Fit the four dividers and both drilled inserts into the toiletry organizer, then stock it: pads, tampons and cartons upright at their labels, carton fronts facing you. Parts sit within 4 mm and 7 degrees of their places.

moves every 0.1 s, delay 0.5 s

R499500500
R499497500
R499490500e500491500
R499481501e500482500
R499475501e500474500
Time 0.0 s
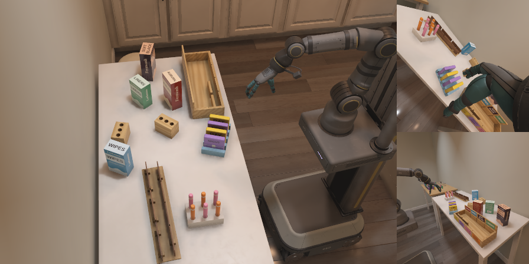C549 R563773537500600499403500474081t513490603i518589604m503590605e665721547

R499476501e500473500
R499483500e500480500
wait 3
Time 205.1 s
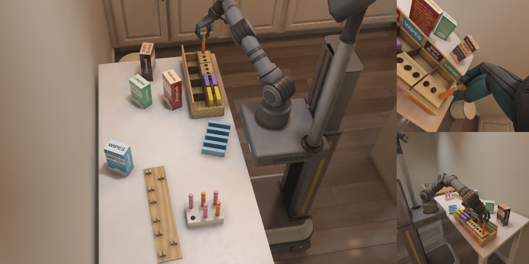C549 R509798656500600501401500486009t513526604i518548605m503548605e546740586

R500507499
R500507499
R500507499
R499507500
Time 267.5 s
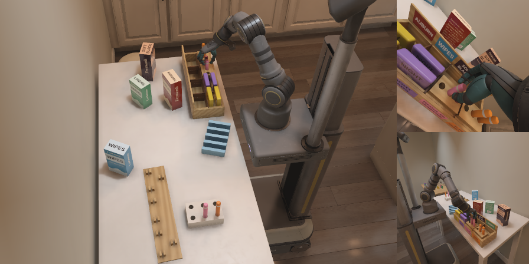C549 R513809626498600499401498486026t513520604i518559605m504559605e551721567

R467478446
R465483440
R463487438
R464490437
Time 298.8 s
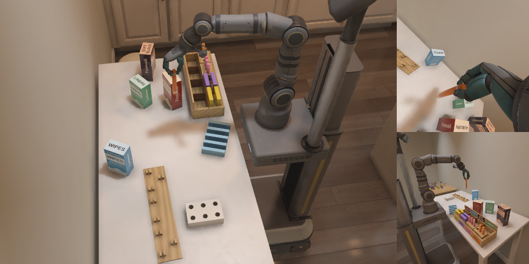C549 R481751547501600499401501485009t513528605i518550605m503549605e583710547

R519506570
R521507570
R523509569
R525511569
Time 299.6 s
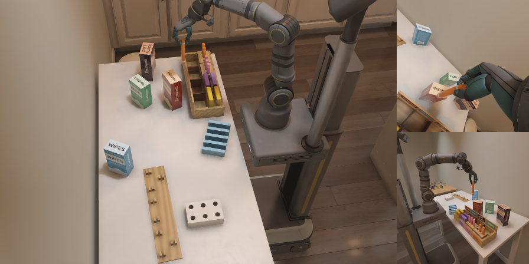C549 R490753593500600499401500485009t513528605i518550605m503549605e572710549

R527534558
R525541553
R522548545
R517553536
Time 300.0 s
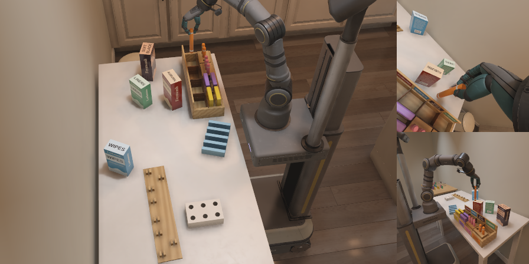C549 R498757615500600499401500485009t513528605i518550605m503549605e559714555

R512552525
R507547515
R504538507
R501528503
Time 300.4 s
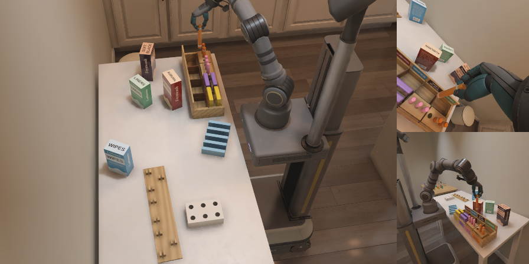C549 R506767632501600499401500485009t513528605i518550605m503549605e552719564

R500517501
hold
hold
hold
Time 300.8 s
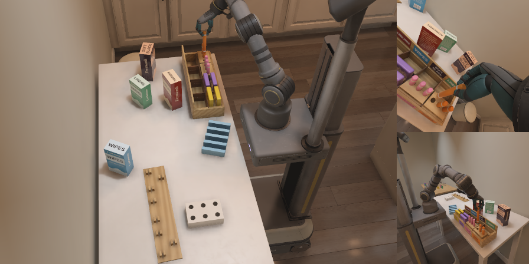C549 R511785643500600499401500485009t513528605i518550605m503549605e549726574

hold
hold
R500499499
R500499498
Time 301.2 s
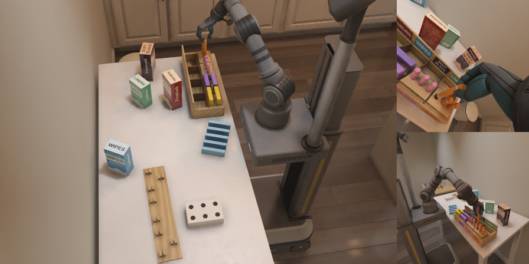C549 R511791643501600499401500486009t513528605i518550605m503549605e548727575

hold
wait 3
R500501499
R500503499501500500500
R500504499
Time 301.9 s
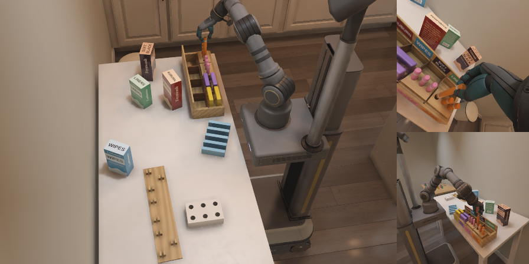C549 R511791643501600499401500486009t513528605i518550605m503549605e548727575

R500505499502500501500
R500506499t499510497i499496499
R500507499e497502498
R500507499
R499507500
R499507500
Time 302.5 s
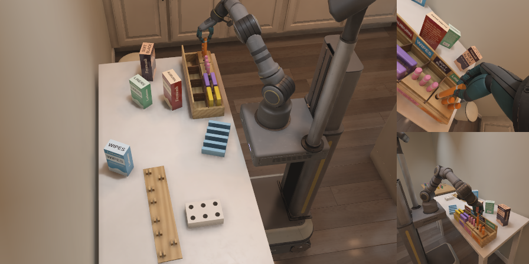C549 R511792643500600500401500486009t513528605i518550605m503549605e548727574

R499507500
R500507499
R500507499
R500508499
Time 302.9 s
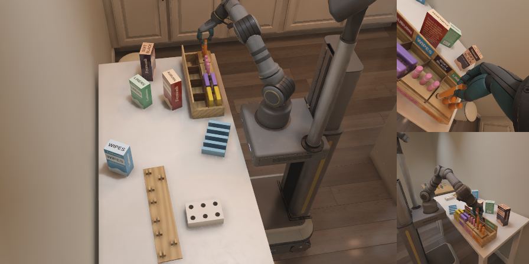C549 R511794643500600501401500486009t512528605i517551605m503549606e547727574

R499508500
R499508500
R499507500
R500507500
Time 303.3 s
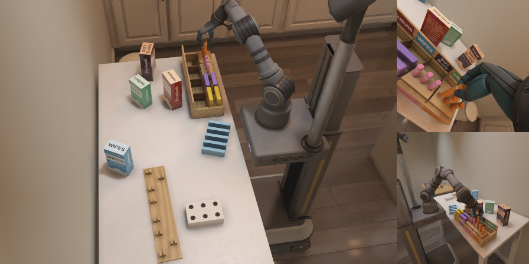C549 R511796643500600501401500486009t512528605i517551605m503549606e547728574

R500507500
R500507500
R499507499
R499507499
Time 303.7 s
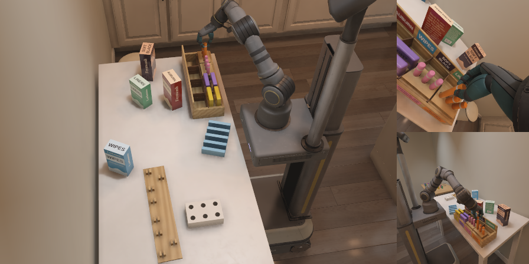C549 R511799643500600501401500486009t512528605i517551605m503549606e546729575

R499508499
R500508500
R500508500
R500507500
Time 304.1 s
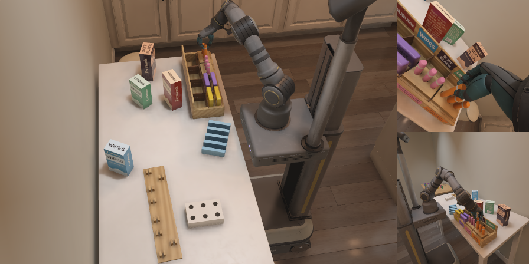C549 R511801643500600501401500486009t512528605i517551605m503549606e546729576

R500507500
R500507500
R500507500
R499507500
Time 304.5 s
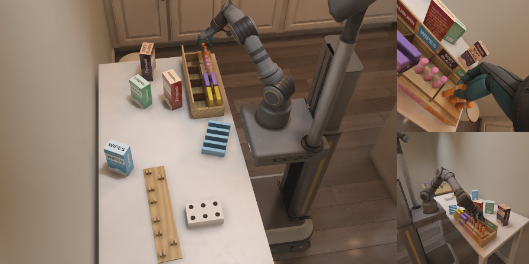C549 R511804643500600501401500486009t512528605i517551605m503549606e546730576

R499507499
R499507499
R499507499
R500506500
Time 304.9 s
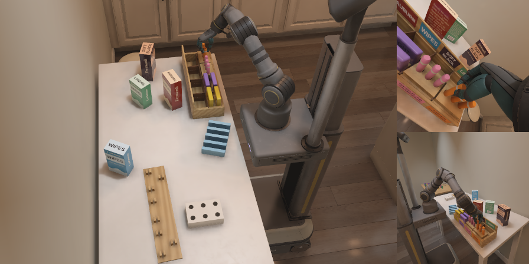C549 R511806643500600501401500486009t512528605i517551605m503549606e545731577

hold
hold
hold
R499500499
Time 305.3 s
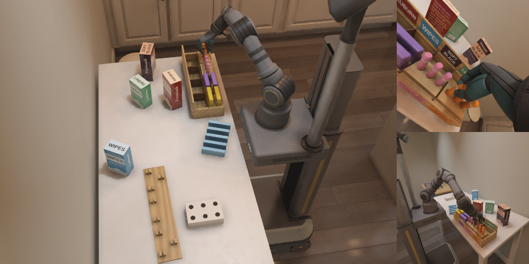C549 R511809643500600501401500486009t512528605i517551605m503549606e545732577

hold
hold
hold
hold
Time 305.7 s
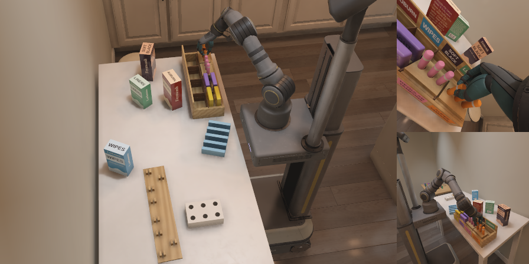C549 R511810643500600501401500486009t512528605i517551605m503549606e545732578

Rt500507498i500497499m501496498
Rt500502499i500499499m500499499
Rt500499500i500501500m500501500
Rt500499500i500501500m500501500
Rt500498500i500502500m500502500
Rt500498500i500503500m500503500
Rt500494500i500506500m500507500
Rm500507500
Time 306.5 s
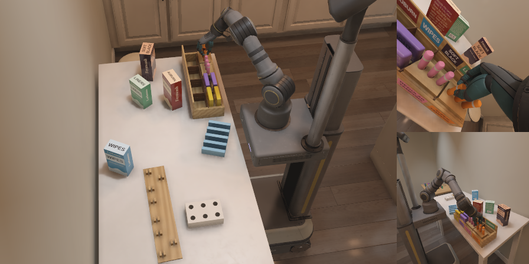C549 R511810643500600501401500486011t512527605i517551605m503550605e545732578

Rm500505500
Rt501498500m500502500
hold
hold
hold
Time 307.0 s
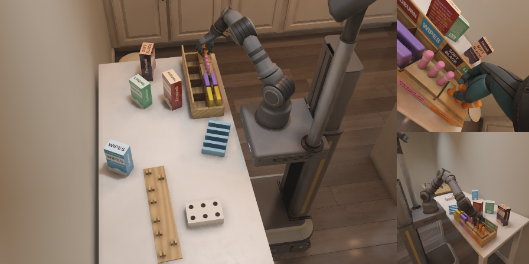C549 R511810643500600501401500486022t512522605i517557605m503557606e545732578

R500485498500501500500t500495500i500505501m500505500
R500471496500503500500t500489500i500511501m500510500
R500458490500509500500t500484500i500516500m500515500
R501456484499515500500t500482500i500517500m500517500
R501461478498521500500t500484500i500515500m500515500
R502469475497523500500
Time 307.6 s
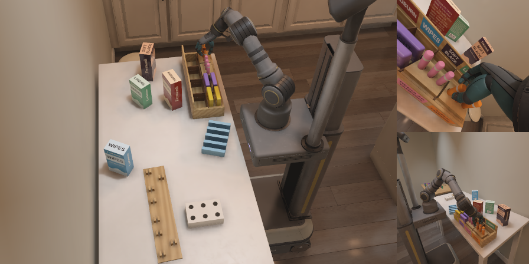C549 R511809643500600501401500486027t513520605i517559605m503559606e545732577

R502477474497525500500
R501483475497525500500
R501487475498525501500
R500490475498525501500
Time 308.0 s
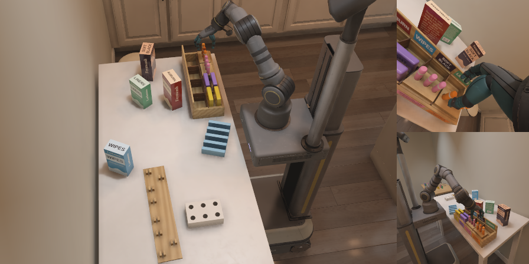C549 R512796638500600501400500499065t513501605i517579606m503578606e549723568

R500492475498524501500
R499493475497525501500
R498495476497525501500
R497496477498525502500
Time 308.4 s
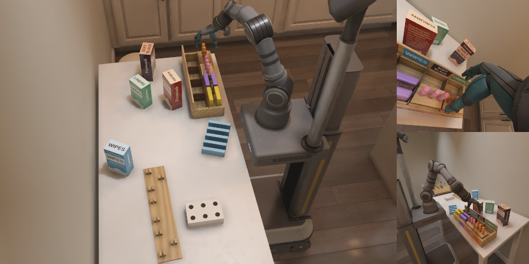C549 R512789630499600498404500528075t513495605i517583606m503582606e559715557

R495496478498524502500
R494496479499524502500
R494497479499525502500
R493498480499525502500
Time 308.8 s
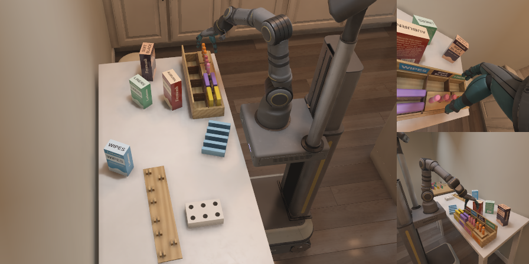C549 R513787622498600495415501553075t513495605i517583606m503582606e574710551

R493498481499526503500
R492499481498525503500
R491500481498526503500
R489500482499525502500
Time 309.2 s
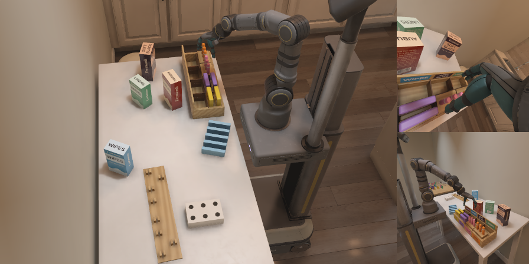C549 R511786614494600494433500574075t513495605i517583606m503582606e585710549

R488500483499526502500
R486500484499525503500
R486500485499526503500
R485500485499525503500
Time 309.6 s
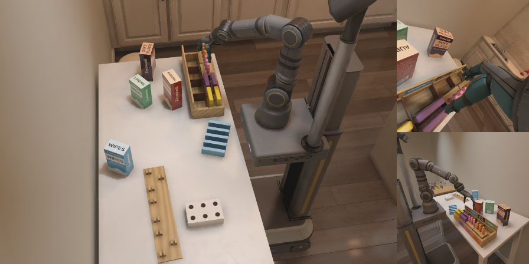C549 R509786608490599495456500590075t513495605i517583606m503582606e586710544

R484500486500525503500
R482500486500525503500
R481501487500525502500
R480501488500525502500
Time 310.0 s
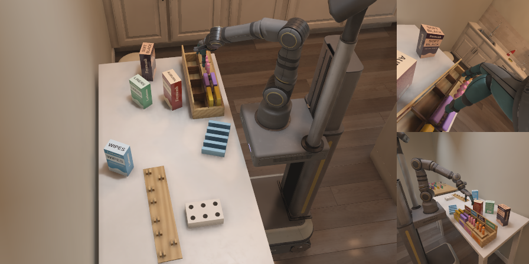C549 R505786603486599498484500599075t513495605i517583606m503582606e582710544

R480501489500525502500
R479501489501525503500
R478501489501525503500
R477501490501525503500
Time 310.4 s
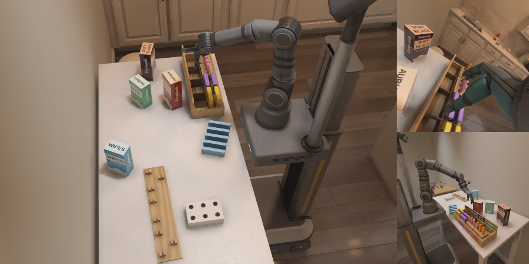C549 R500786598483599502512500599075t513495605i517583606m503582606e575710545

R477501490501525502500
R476502491501525502500
R476502491502525502500
R475503491502525502500
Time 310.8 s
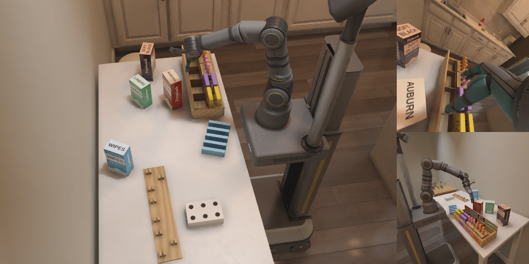C549 R494786595482598507536500593075t513495605i517583606m503582606e567711547

R474504492502525502500
R474505492502524502500
R478507493501521501500
R482508495501517501500
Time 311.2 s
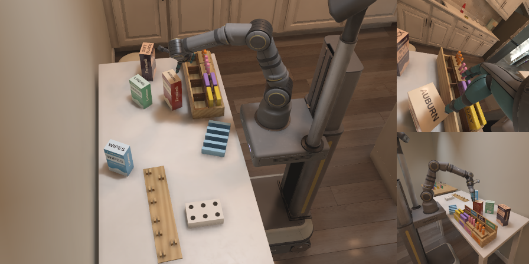C549 R486787592483598514564500577075t513495605i517583606m503582606e552716549

R489507497
hold
hold
R500500500500501500500
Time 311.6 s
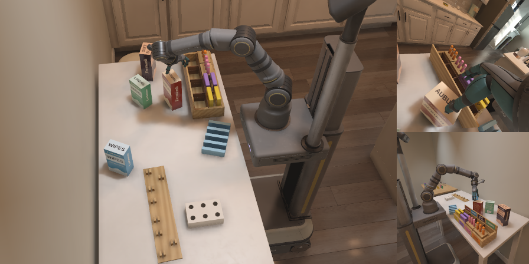C549 R477788589486597521583500556075t513495605i517583606m503582606e539725550

hold
hold
hold
R500501500
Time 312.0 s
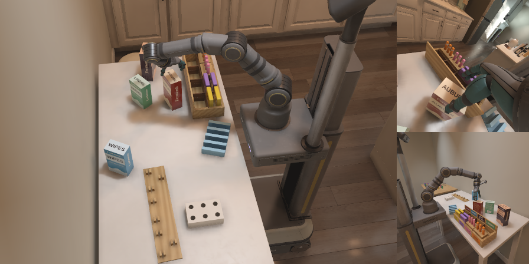C549 R475790588488597522587500549075t513495605i517583606m503582606e534729551

R500503500
R500505500
R501507500
R501507501
R501507501
R500507500
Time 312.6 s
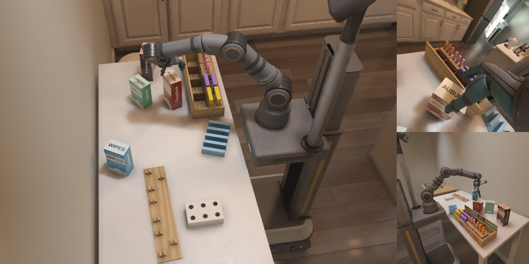C549 R475790588488597523588500548075t513495605i517583606m503582606e534729551

R500508500
R500508500
R500508500
R500507500
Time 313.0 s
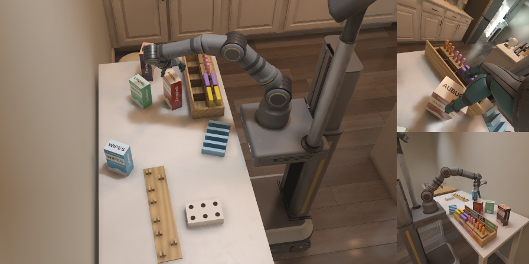C549 R475792588488597523588500548075t513495605i517583606m503582606e534729551

R500507500
R500507500
R500507500
R500507500
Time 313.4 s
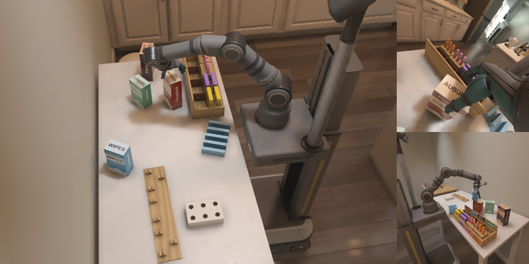C549 R475795588488597523588500548075t513495605i517583606m503582606e533730551

R500507500
R500508501
R500507501
R500506501
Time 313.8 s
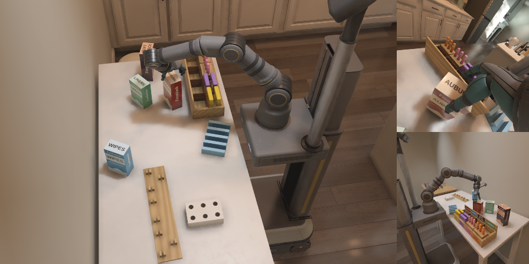C549 R475797588488597523588500548075t513495605i517583606m503582606e533730551

R500504500
hold
hold
hold
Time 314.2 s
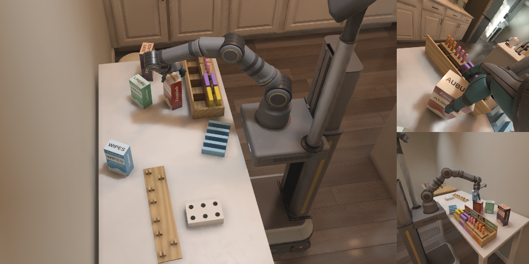C549 R475800588488597523588500548075t513495605i517583606m503582606e532731551

Rt500502500i500498500m500498500
Rt500504500i500497500m500496500
hold
Rt500503499i500498499m500496499
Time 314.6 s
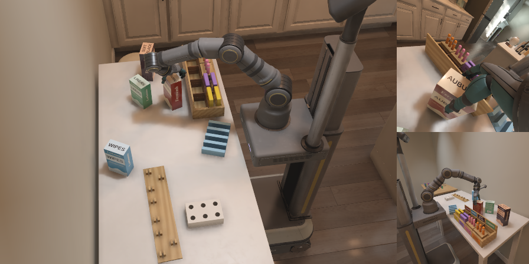C549 R475801588488597523588500548075t513495605i517583606m503582606e532731551

Rt500503500i500497500m500496500
Rt500504500i500497500m500495500
Rt500505500i500496500m500495500
Rm500495500
Rt500504500i500497500m500495500
Rt500504500i500496500m500495500
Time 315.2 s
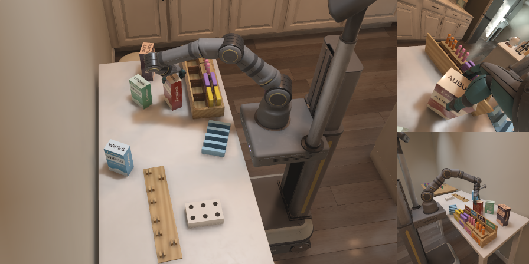C549 R475801588488597523588500548066t513500605i517579606m503578605e532731551

Rt500504500m500495500
Rt500501500i501496500m500495500
Rt500499500i501496500m501500500
Ri500496500
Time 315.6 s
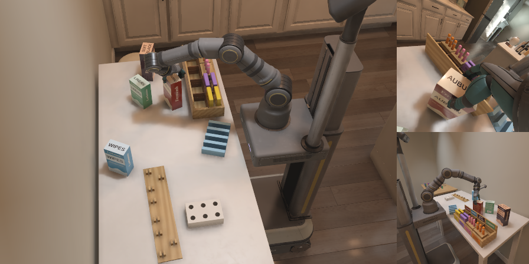C549 R475801588488597523588500548056t513505605i517575605m503572605e532731551

Ri500495500m500501500
Ri500495500
Rt500502500i500499500m500499500
Rt500508500i500498499m500497499
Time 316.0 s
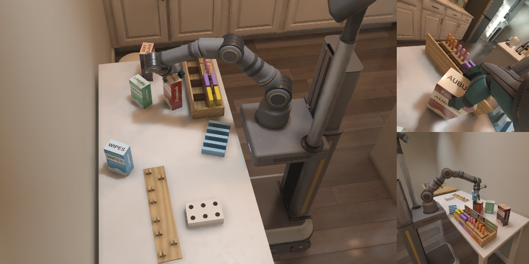C549 R475801588488597523588500548051t513506605i518570606m503568606e532731551

Rt500512500i500495499m500496499
Rt501512499i499494499
Rt501512499i499492499m500496499
Rm500495499
hold
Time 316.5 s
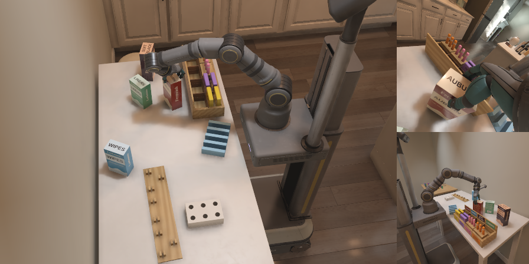C549 R475801588488597523588500548049t513506605i518567605m504568605e532731551

hold
R500487500
R500472500500499500500
R501453500500497500500
R502441500500495500500
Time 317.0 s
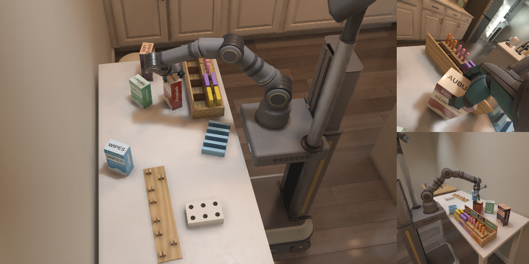C549 R475801588488597523588500548047t513508604i517567605m503567605e532731551

R504438499500490500500
R506440499500486500500
R508449498500481500500t499511499
R509458498500479500500
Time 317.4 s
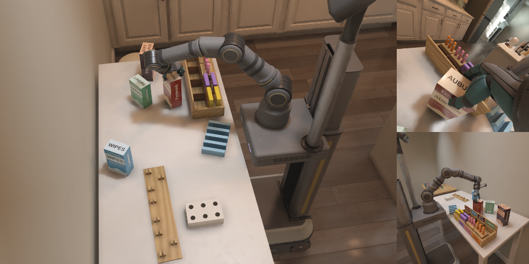C549 R475794588488597522587500549047t513508604i517567605m503567605e534729550

R509468498500477500500
R510475498500476500500
R510481498500476500500
R510484498500476500500
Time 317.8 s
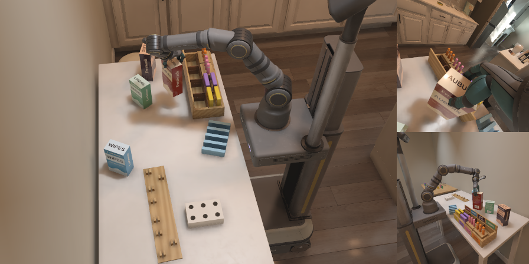C549 R477775588484597520579500561047t513508604i517567605m503567605e542722549

R509487498501476500500
R509490498500476500500
R509492498500476500500
R509494498500476499500
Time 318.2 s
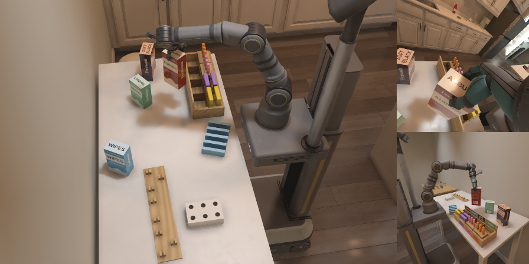C549 R480766587479597515561500579047t512507604i517567605m503567605e553716547

R509495498500476499500
R509496498500476500500t502511500
R509496498500476500500
R509497498500476500500
